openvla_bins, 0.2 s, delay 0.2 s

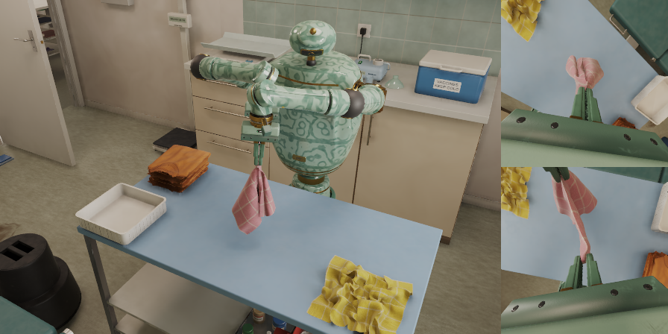R 32 -96 1471, -6 96 27, -99 -8 6, 10. L 24 -19 1345, -5 90 44, -100 -8 4, 2. Base. Camera 1001, -2 -85 -52

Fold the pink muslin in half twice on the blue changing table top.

120 131 125 127 108 121 16 130 131 127 126 110 120 7 128 128 128
